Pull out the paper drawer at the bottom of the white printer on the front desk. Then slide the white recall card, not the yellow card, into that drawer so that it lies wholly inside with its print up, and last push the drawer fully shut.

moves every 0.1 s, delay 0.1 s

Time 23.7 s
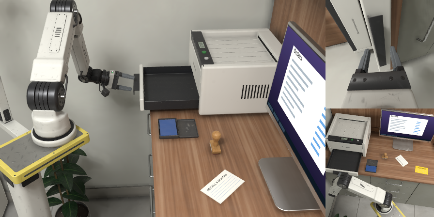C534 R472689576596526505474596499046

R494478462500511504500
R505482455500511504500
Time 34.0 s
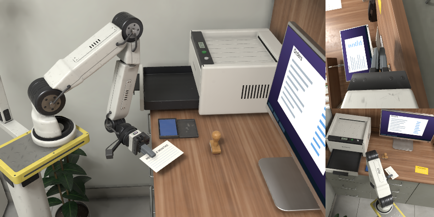C534 R499691463569514429490599510002

R510492540502492504500
R511490548502490506500
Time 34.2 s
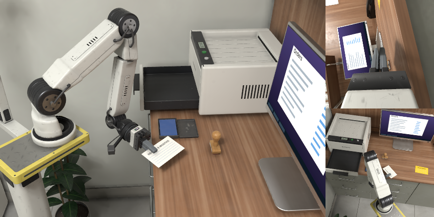C534 R500690468572517432487599511002

R511488551502490506500
R511487553502490505500
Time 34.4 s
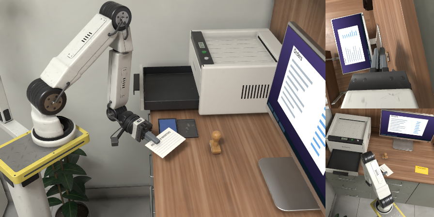C534 R503688478575520437483598511002

R511487553502490505500
R511487552502490506500
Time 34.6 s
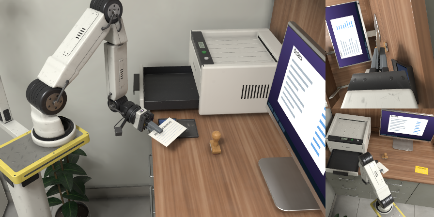C534 R505685489579524443478597511002

R511487552502490506500
R511487552502491505500
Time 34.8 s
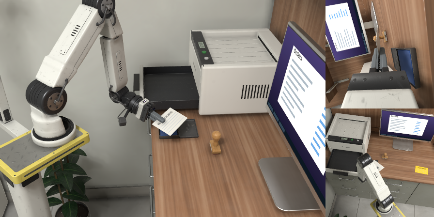C534 R507683500581528449473596511002

R511488553502490505500
R511489553502490506500
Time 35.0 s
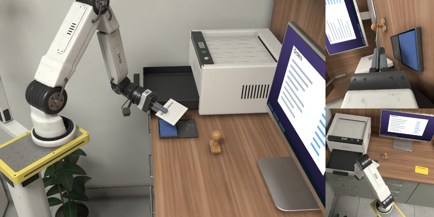C534 R509680511583532455469594510002

R511490553502490507500
R511491553502489507500
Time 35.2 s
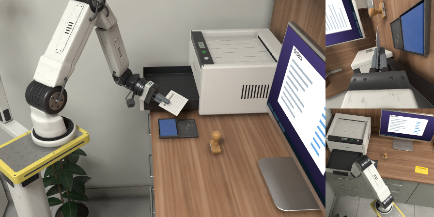C534 R511678522585536462464593509002

R512493553502489507500
R512497553503488508500
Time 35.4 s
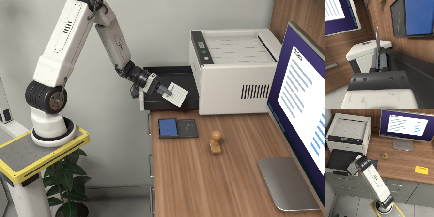C534 R514676534585541469459591507002

R513502551503487510500
R513509545503486511500
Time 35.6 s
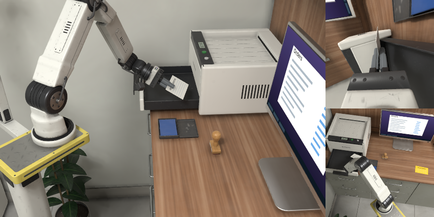C534 R516675545585547476453588505002

R513515538503487512500
R512522527503488512500
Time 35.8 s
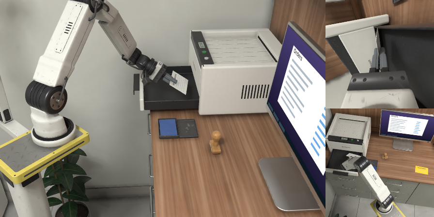C534 R519676555583554486446584502002

R511525517503490510500
R510524508502493507500
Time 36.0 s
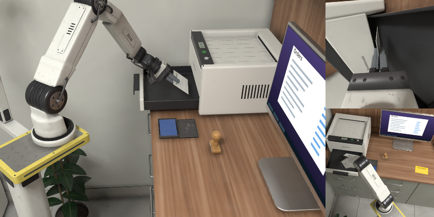C534 R521681561579561494439579498002

R509520503502496504500
R506513501501498502500
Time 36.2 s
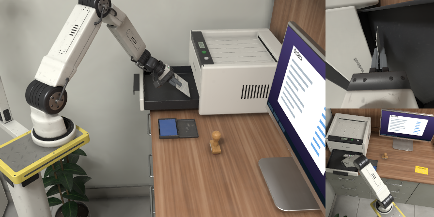C534 R523686563576565499435576496002

R504508500500499501529
R502503500
